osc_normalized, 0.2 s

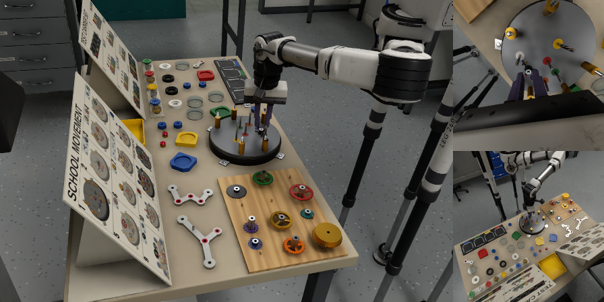R 573 -46 71, -1 -1 -100, 96 -29 -1, 18. Base. Camera 926 861 702, -21 -76 -61, -97 24 4

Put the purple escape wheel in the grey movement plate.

[0.020, 0.054, 0.138, 0.000, 0.000, 0.000, 0.50, 0.000, 0.000, 0.000]
